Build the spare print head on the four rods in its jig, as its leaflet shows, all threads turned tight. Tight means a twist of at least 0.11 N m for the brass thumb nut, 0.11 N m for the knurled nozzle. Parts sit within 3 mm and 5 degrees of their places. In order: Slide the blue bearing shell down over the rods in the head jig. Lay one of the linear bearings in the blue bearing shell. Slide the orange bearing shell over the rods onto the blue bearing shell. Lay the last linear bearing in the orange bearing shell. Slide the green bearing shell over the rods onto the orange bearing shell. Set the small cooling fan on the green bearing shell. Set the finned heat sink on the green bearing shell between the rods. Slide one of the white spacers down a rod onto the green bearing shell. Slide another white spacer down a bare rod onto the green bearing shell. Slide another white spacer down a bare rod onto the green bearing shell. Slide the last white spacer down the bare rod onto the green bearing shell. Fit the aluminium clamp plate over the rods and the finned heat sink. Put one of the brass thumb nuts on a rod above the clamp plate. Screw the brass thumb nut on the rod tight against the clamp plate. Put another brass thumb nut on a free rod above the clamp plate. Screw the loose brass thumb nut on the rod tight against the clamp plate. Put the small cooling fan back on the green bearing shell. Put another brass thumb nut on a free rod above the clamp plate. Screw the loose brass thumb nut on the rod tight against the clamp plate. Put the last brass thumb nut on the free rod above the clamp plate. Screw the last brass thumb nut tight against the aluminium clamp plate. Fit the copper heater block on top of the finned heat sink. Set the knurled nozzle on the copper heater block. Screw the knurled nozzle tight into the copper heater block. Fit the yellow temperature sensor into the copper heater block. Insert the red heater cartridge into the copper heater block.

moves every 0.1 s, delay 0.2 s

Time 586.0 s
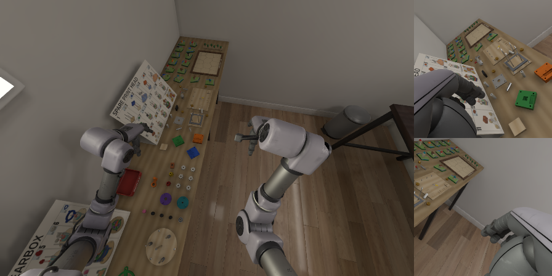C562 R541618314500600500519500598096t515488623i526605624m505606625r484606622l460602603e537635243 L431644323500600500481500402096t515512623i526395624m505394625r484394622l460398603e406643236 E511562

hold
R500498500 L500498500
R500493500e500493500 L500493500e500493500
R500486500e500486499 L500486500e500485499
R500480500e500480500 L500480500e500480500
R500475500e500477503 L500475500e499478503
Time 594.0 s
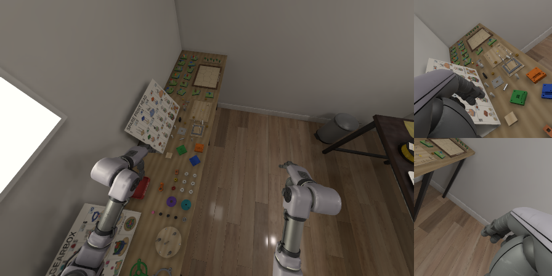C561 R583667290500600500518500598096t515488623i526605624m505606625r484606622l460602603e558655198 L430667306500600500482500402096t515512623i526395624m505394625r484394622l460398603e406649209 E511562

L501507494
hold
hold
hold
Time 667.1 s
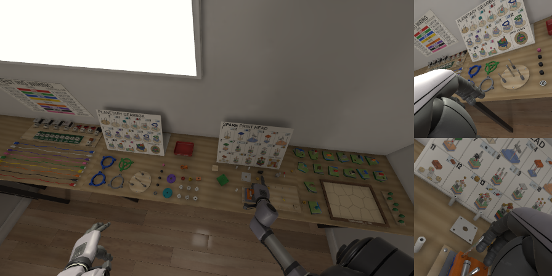C557 R565715299501600508524492597038t513516624i523575625m505562623r480645597l460602603e585639201 L404667246500600500546500411096t515512623i526395624m505394625r484394622l460398603e447643154 E472558

R500478500
R500488500
R500496500
hold
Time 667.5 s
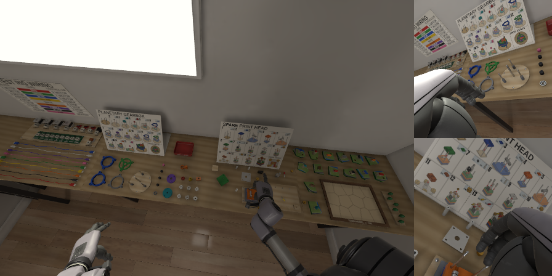C557 R565705299501600508524492597038t513516624i523575625m505562623r480645597l460602603e586637198 L404667246500600500546500411096t515512623i526395624m505394625r484394622l460398603e447643154 E472558

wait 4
R500500501
hold
hold
hold
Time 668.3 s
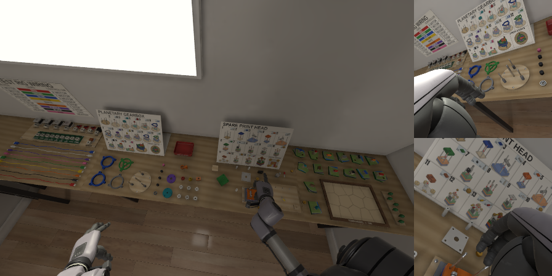C557 R565704299501600508524492597038t513516624i523575625m505562623r480645597l460602603e586637197 L404667246500600500546500411096t515512623i526395624m505394625r484394622l460398603e447643154 E472558

Rt501499500i500501500m500505501r501487513
Rt501498500m500509501r503474520
Rt501494500i500504500m500514501r503474518
Rt501491500i501507500m500515501r502482509
Rt501489500i501509500m500512501r501487505
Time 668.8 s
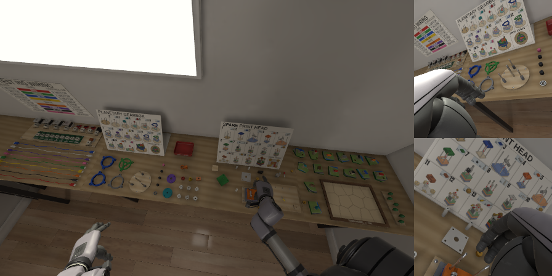C557 R565704299501600508524492597043t514515624i523576625m505569624r482625614l460602603e586637198 L404667246500600500546500411096t515512623i526395624m505394625r484394622l460398603e447643154 E472558

Rt501489500i501510500m500512500r501491503
Rt500489500i501511500m500512500
Rt500489500i501510500m500512500
Rt500491500i501507500m500511500r500499500
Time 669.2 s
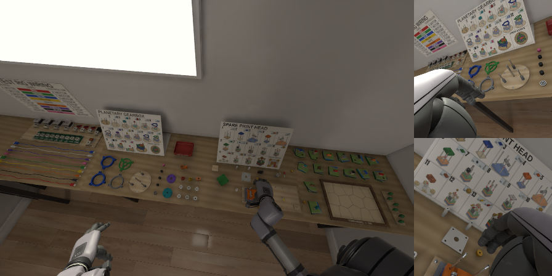C557 R565704299501600508524492597071t515501624i524587626m505587625r484608621l460602603e586637198 L404667246500600500546500411096t515512623i526395624m505394625r484394622l460398603e447643154 E472558

Rt500492499i501507501m500511500r500499500
R496500503499498500500t500504500i500497500m500496500r500497500l500498501
R484500511499490500500t500508501i500497500m500495500r501494500l501496502
R470503520498482500500t500511501i500498499m500496500r501491500l501494503
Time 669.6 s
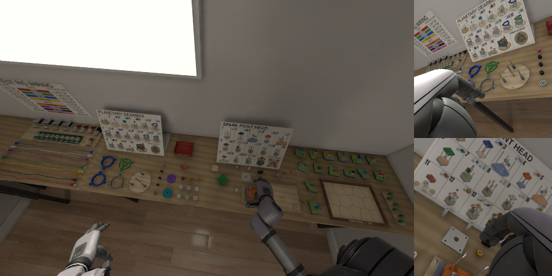C557 R565704299501600508523492597096t515489623i525599626m505601625r484606621l460602603e586637198 L404667246500600500546500411096t515512623i526395624m505394625r484394622l460398603e447643154 E472558

R460511527497475500500t500508501i500498500m500497500r501490500l501494503
R455519531497472500500t500502501i500501500m500499500r500495500l501494503
R453522532498471500500t500505501i500495501m500496500r500495500l501495502
R455523530498472500500t500492498i500499500m500498500r500498500l500501500
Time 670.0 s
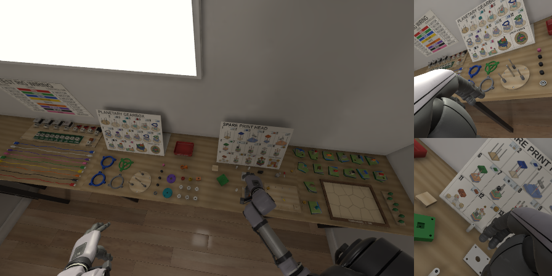C557 R551707308500600504494496600077t515502627i525593626m505594625r485595622l462595607e580642205 L404667246500600500546500411096t515512623i526395624m505394625r484394622l460398603e447643154 E472558

R459522527498475500500t500495498i500498499r500497500l500499500
R466519523498479499500t500497498i500500499
R475514517499484499500t500502500
R483509511499489500500t500505500
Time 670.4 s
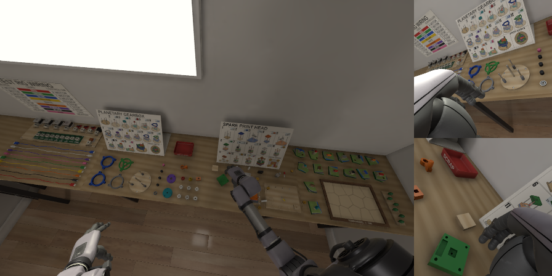C557 R533717321500600501457499590079t515497625i525591625m505592625r485592621l463591609e570649222 L404667246500600500546500411096t515512623i526395624m505394625r484394622l460398603e447643154 E472558

R493504505t500512501i500493501m500496500
Rt500499500i500500501m500499500
R501501499500500500500t500498500i500502500m500501500
Rt500497499
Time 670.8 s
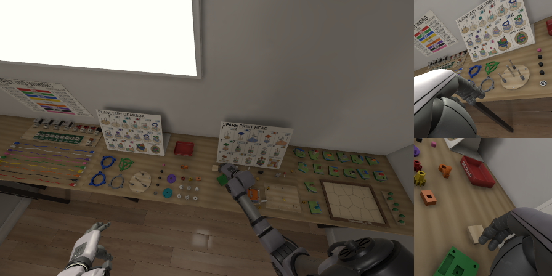C557 R527720325500600500446500584068t515505625i524588626m505590625r485591621l463588609e565650231 L404667246500600500546500411096t515512623i526395624m505394625r484394622l460398603e447643154 E472558

R500500500
R498506499
R494524496
R491535494
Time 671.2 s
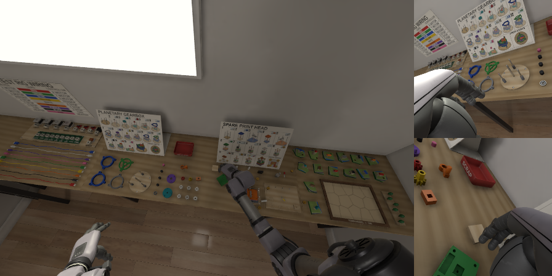C557 R527720325500600500446500584074t515502624i525591626m505591625r485591621l463588609e565650231 L404667246500600500546500411096t515512623i526395624m505394625r484394622l460398603e447643154 E472558

R494523496
hold
hold
R500500500
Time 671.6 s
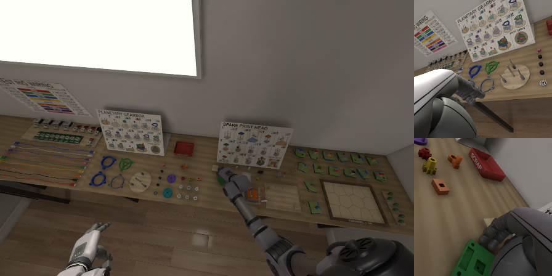C557 R524731323500600500446500584074t515502624i525592626m505591625r485591621l463588609e562650233 L404667246500600500546500411096t515512623i526395624m505394625r484394622l460398603e447643154 E472558

Rt500503500i500498500m500498500r500497500l500499500
Rt500507500i500495500m500494500r501494500l501495500
Rt500510500i499492500m500491500r501491500l501493500
Rt500511500i499490500m500490500r501490500l501495499
Rt500505500i500495500m500495500r500495500
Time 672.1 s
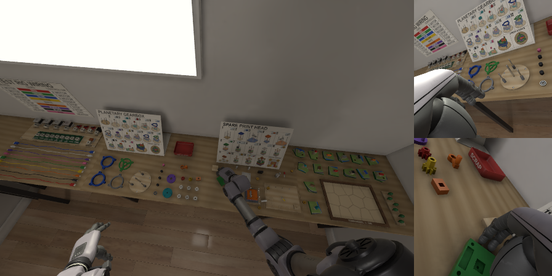C557 R525731323500600500446500584069t515505624i524589626m505589625r486588621l464583611e562650233 L404667246500600500546500411096t515512623i526395624m505394625r484394622l460398603e447643154 E472558

Rt500499500i500496500m500499500r500499500l500502499
Rt500505500i500499500m500499500l500499499
Rt501513499i500496499m500497499r500499500
Rt501519498i500493499m500495499r500498500
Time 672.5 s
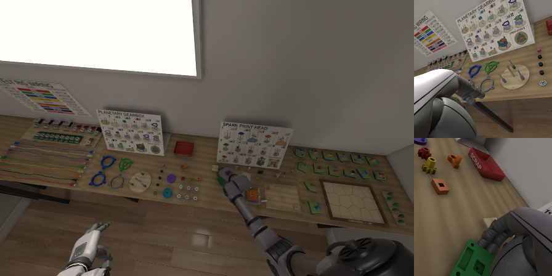C557 R525731323500600500446500584056t515510624i524581626m505582626r486581622l465579610e561650233 L404667246500600500546500411096t515512623i526395624m505394625r484394622l460398603e447643154 E472558

Ri499492499
Rt501518498i499490500m500493499r500497500l500498500
hold
Ri499490499
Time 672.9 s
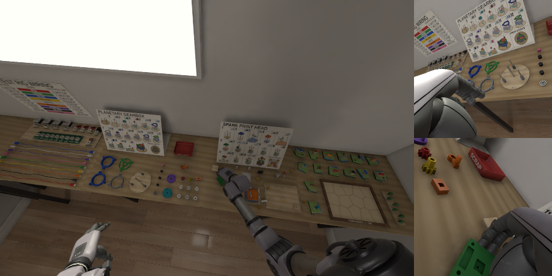C557 R525731323500600500446500584053t515513624i524582625m505582625r486581622l466577609e561650233 L404667246500600500546500411096t515512623i526395624m505394625r484394622l460398603e447643154 E472558

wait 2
R505483497500497500500
R512466494500493500500
R525459487500486500500
R535459481500479500500
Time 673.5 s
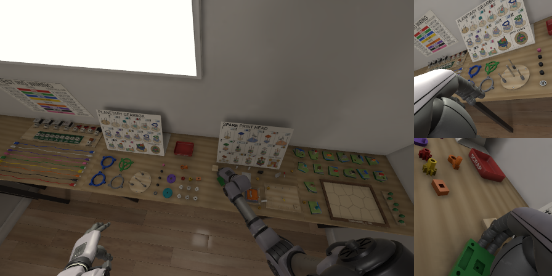C557 R525728323500600500444500583053t515513625i524581625m505581625r486581622l466575609e563650232 L404667246500600500546500411096t515512623i526395624m505394625r484394622l460398603e447643154 E472558

R543462476499474500500
R547465474499471500500
R548470473499470500500
R550474472499469501500
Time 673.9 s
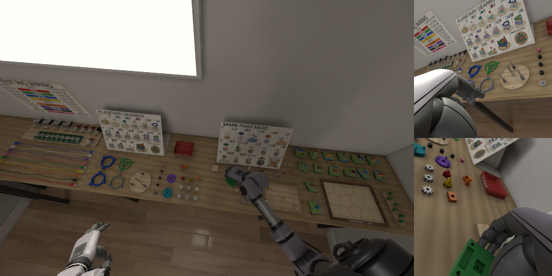C557 R539711315501600501424500565053t515513625i524581625m505581625r486581622l466575609e586647227 L404667246500600500546500411096t515512623i526395624m505394625r484394622l460398603e447643154 E472558

R547483474499471501500
R539493478499475501500
R525506485499484500500
R514514493499492500500
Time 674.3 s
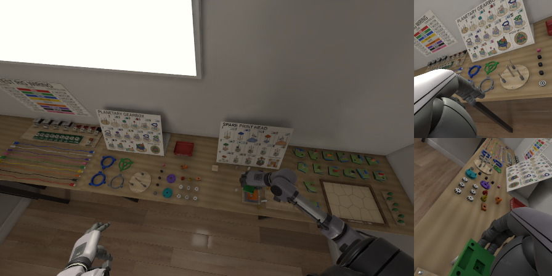C557 R559700304500600501403500526053t515513625i524581625m505581625r486581622l466575609e623625234 L404667246500600500546500411096t515512623i526395624m505394625r484394622l460398603e447643154 E472558

R505512497
hold
hold
hold
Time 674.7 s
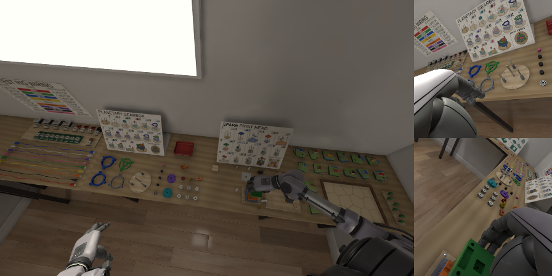C557 R566703299500600500401500511053t515513625i524581625m505581625r486581622l466575609e629619238 L404667246500600500546500411096t515512623i526395624m505394625r484394622l460398603e447643154 E472558

hold
R500502500501499500500
R501505501501498499500
R501506501
R500505501
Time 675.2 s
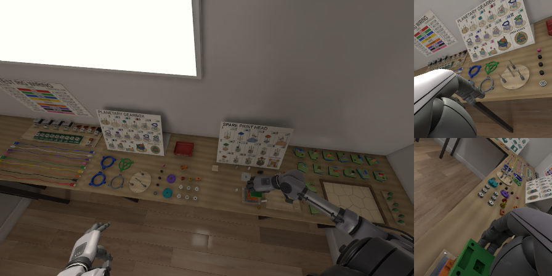C557 R566704300500600501400500510053t515513625i524581625m505581625r486581622l466575609e629619238 L404667246500600500546500411096t515512623i526395624m505394625r484394622l460398603e447643154 E472558

R500505500
R500506500
R500506500
R500505500
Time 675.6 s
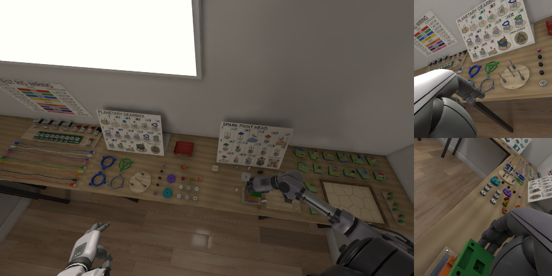C557 R567707300501600501400501509053t515513625i524581625m505581625r486581622l466575609e626621237 L404667246500600500546500411096t515512623i526395624m505394625r484394622l460398603e447643154 E472558

R500505500
R500505500
hold
hold
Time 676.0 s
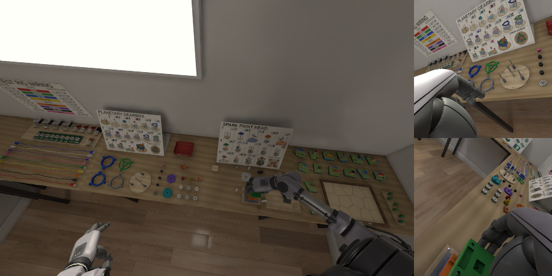C557 R567709300501600501400501509053t515513625i524581625m505581625r486581622l466575609e625624236 L404667246500600500546500411096t515512623i526395624m505394625r484394622l460398603e447643154 E472558

hold
R500504500
R500509500
R500513500
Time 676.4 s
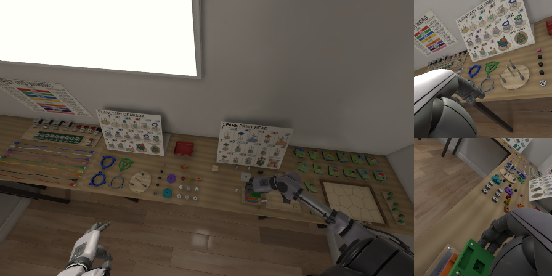C557 R567709300501600501400501509053t515513625i524581625m505581625r486581622l466575609e624624236 L404667246500600500546500411096t515512623i526395624m505394625r484394622l460398603e447643154 E472558

R500515500
R500517499
R500516500
R500512500
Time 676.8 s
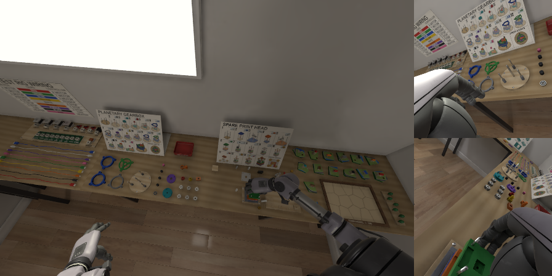C557 R567716300501600501400501509053t515513625i524581625m505581625r486581622l466575609e620628235 L404667246500600500546500411096t515512623i526395624m505394625r484394622l460398603e447643154 E472558

R500509500
R500506500
hold
R500501500
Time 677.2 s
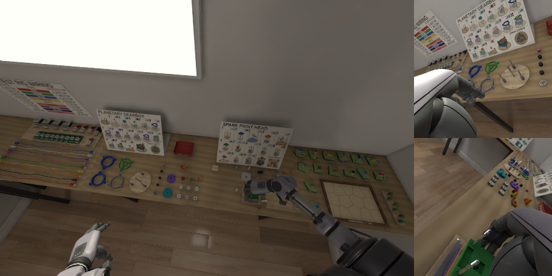C557 R566720300501600501400501509053t515513625i524581625m505581625r486581622l466575609e616631235 L404667246500600500546500411096t515512623i526395624m505394625r484394622l460398603e447643154 E472558

hold
hold
Rt500514498i500494499m500496499
R500499500t500505500i500498500m500498500r500499500
R500498500t500499500i500500501m500501500r500501500
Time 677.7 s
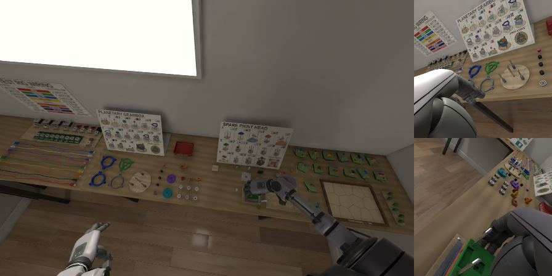C557 R567721300501600501400501509053t515513625i524581625m505581625r486581622l466575609e615632235 L404667246500600500546500411096t515512623i526395624m505394625r484394622l460398603e447643154 E472558

R500496500i500501500l500501500
R501492500m500501500r500501500l500502500
R501487500t500499500i500501500m500501500r500502500
R500479500t500497500i500503500m500503500r500503500l499503500
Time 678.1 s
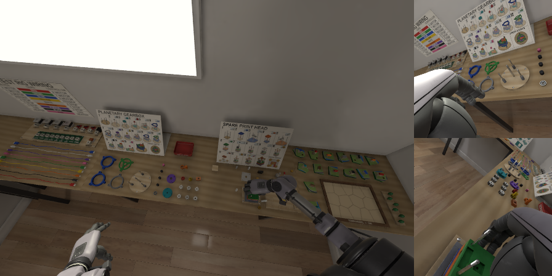C557 R566720300501600501400501509056t515511625i524582626m505582626r486582622l466575609e616631235 L404667246500600500546500411096t515512623i526395624m505394625r484394622l460398603e447643154 E472558

R500475500t500494500i501506500m500505500r500505500l499506500
R500477500t500496500i500504500l498509500
R500482500l499506501
R499485500l500502501
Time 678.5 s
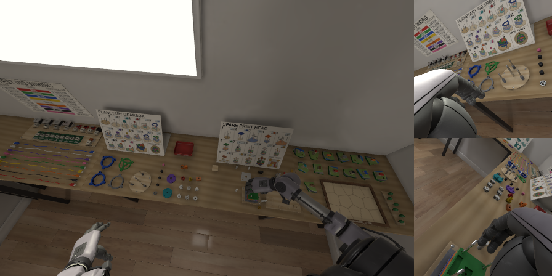C557 R567711300501600501400501509065t515507625i524587626m505586626r486586622l465581609e622626235 L404667246500600500546500411096t515512623i526395624m505394625r484394622l460398603e447643154 E472558

R500485500l500501500
R500490500
R500496500
hold
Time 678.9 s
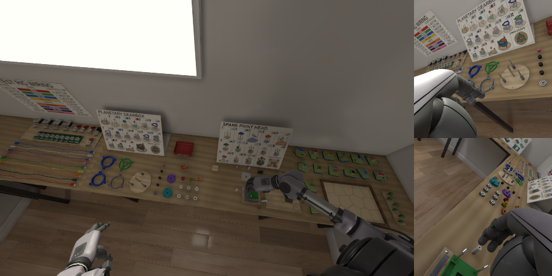C557 R567704300501600501400501509067t515506625i524588626m505588626r486587622l464586610e628620238 L404667246500600500546500411096t515512623i526395624m505394625r484394622l460398603e447643154 E472558

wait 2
Rt500499500i500502500m500501500r500499500
Rt500493500i501508500m500506500r501484496l502493501
Rt500487500i501514500m500512501r503461478l506469497
Rt500485499i501514499m500515500r503459459l510452476
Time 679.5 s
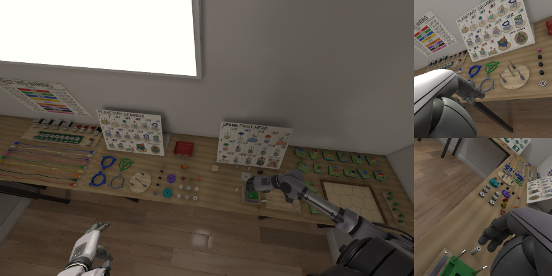C557 R567704300501600501400501509069t515505625i524589626m505588626r486586622l464587609e629619238 L404667246500600500546500411096t515512623i526395624m505394625r484394622l460398603e447643154 E472558

Rt501490498i501508498m500512499r502473456l507463455
Rr500491472l502485458
Rl499500477
Rr500500494l500501492
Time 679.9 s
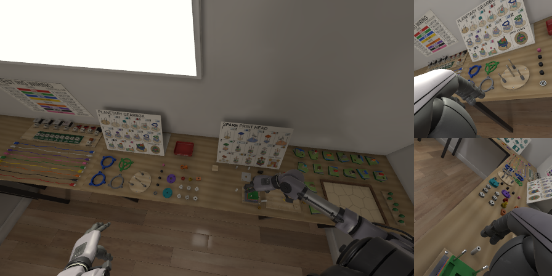C557 R567704300501600501400501509096t515489623i526603625m505605625r489540576l474536574e629619238 L404667246500600500546500411096t515512623i526395624m505394625r484394622l460398603e447643154 E472558

R501500501500502500500t500505501i500501499m500498500r500501496
R505498507500509500500t500509502i500498500m500494500
R509497514500517500500t500511501i500495499m500491500
R512500520500525500500t500511501i499494499m500490500
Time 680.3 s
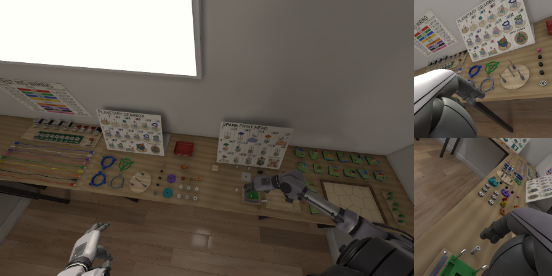C557 R567704300501600501401501512096t515491623i525599626m505605625r489540567l473537560e629619238 L404667246500600500546500411096t515512623i526395624m505394625r484394622l460398603e447643154 E472558

R514505523500530500500m500490500
R515509524500532500500i499494499m500490500
R516510525501533500500t499502498i499492499m500489500
R516511524501533500500t499505499i499491500m500489500
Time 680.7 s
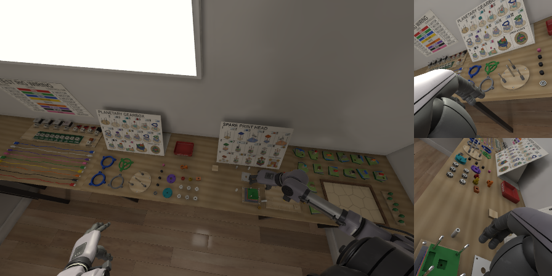C557 R572704309501600500412501547073t516504626i525592626m505592625r489540567l473537560e630617237 L404667246500600500546500411096t515512623i526395624m505394625r484394622l460398603e447643154 E472558

R516511524501533500500t500508499i499490500m500489500
R515511525501533500500t500510500i499490500m500490500
R515512525501532499500t500511500i499489500m500490500
R515513525501532499500t500511500i499490500
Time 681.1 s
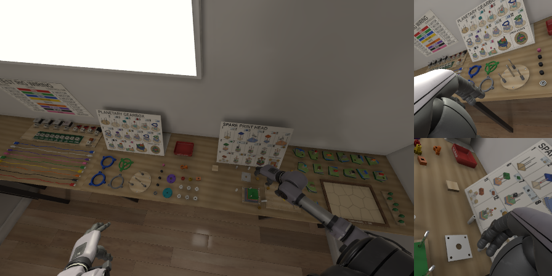C557 R579709319500600500444500583053t515510624i523579625m505578625r489540567l473537560e623625232 L404667246500600500546500411096t515512623i526395624m505394625r484394622l460398603e447643154 E472558

R515513524501532500500t500510500i500495500m500495500
R514512522500530500500t500508500i500496500m500496500
R512510519500526499500t501507499i500494499m500494499r500500499l500500499
R509508515501519499500t500499500i500499500m500499500l500501500
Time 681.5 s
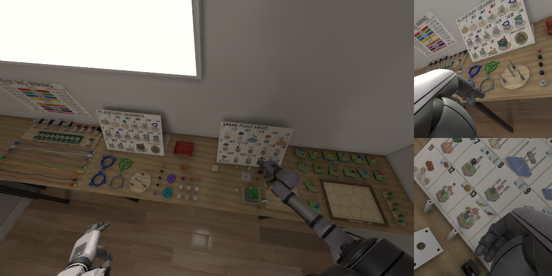C557 R586714329499600500487500599030t515523624i522569625m505569625r489540567l473537560e613633233 L404667246500600500546500411096t515512623i526395624m505394625r484394622l460398603e447643154 E472558

R506506510501513499500t500501500i500500501
R503503505500507499500t500510498i500496499m500496499r500500499l500500499
Rt499500500i500499500m500500501r500500501l500499500
Rt500498501i500501500m500501501r500500501
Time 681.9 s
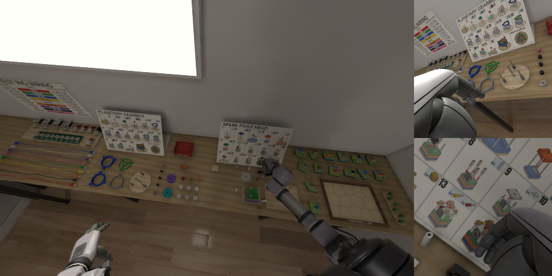C557 R589717335500600500511500599025t515526624i522567625m505566625r489540566l473538560e606638237 L404667246500600500546500411096t515512623i526395624m505394625r484394622l460398603e447643154 E472558

hold
R500504500
R496521500
R491536500
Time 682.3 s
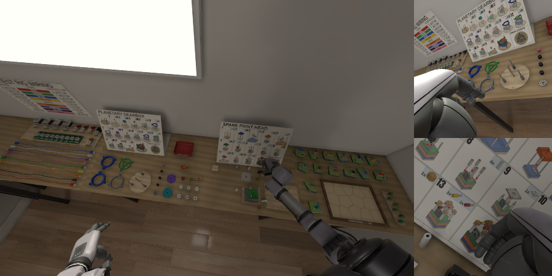C557 R589717335500600500513500599024t515527625i522566625m505566626r489540566l473537560e605639237 L404667246500600500546500411096t515512623i526395624m505394625r484394622l460398603e447643154 E472558

R490527500
R496509500
hold
hold
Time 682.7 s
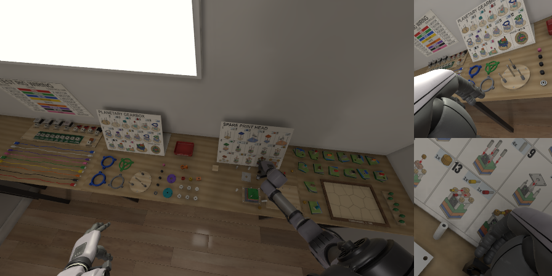C559 R586732333500600500511500599024t515527625i522566625m505566626r489540566l473537560e599647237 L405671240500600500548500413096t515512623i526395624m505394625r484394622l460398603e451648149 E472558

Rt500503500i500498500m500497500
Rt500506500i500495500m500494500
Rt500506500m500494500
Rt500506500i499495500m500494500
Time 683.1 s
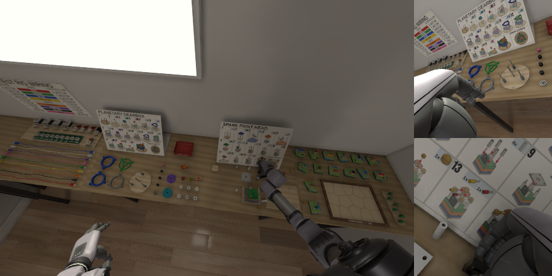C557 R586727335500600500513500599021t515529625i522565625m505564626r489540566l473537560e597643239 L404667246500600500546500411096t515512623i526395624m505394625r484394622l460398603e447643154 E472558

Rt500505500i500495500m500494500
Rt500505500i499495500m500494500
Rt500501499i499494499m500496499
Rt500505498i500498499r500500499
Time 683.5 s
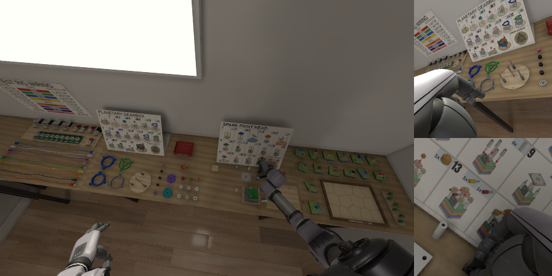C557 R586727335500600500513500599009t515535625i522559626m505558626r489540566l473537560e597643239 L404667246500600500546500411096t515512623i526395624m505394625r484394622l460398603e447643154 E472558

Rt501511496i500497498m500496497r500500498l500501498
Rt501515495i500496498m500495497r500500497l500500497
Rr500500497
Rt501512496r500500497l500500498
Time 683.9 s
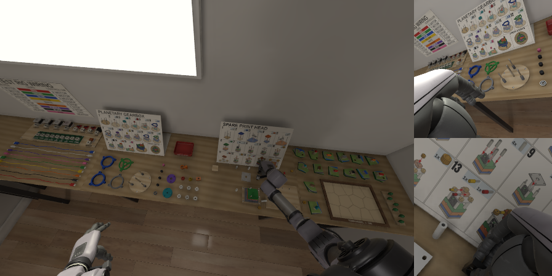C557 R586727335500600500513500599006t515535624i521558625m505556626r489540565l473537559e597643239 L404667246500600500546500411096t515512623i526395624m505394625r484394622l460398603e447643154 E472558

Ri500494498m500494497r500500497l500500498
Rr500500497l500500498
hold
R500497500r500501497l500501498
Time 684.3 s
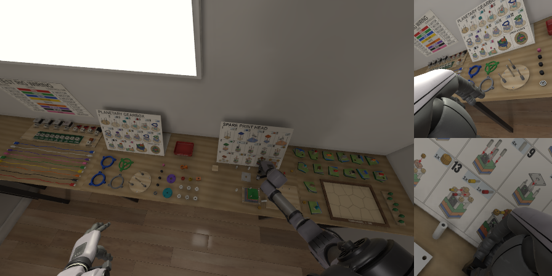C557 R586727335500600500513500599005t515536624i521558625m505556626r489540561l473537555e597643239 L404667246500600500546500411096t515512623i526395624m505394625r484394622l460398603e447643154 E472558

R498484498
R496469493501499500500
R491462481502499498500r500501498l500501498
R484462470503499498500
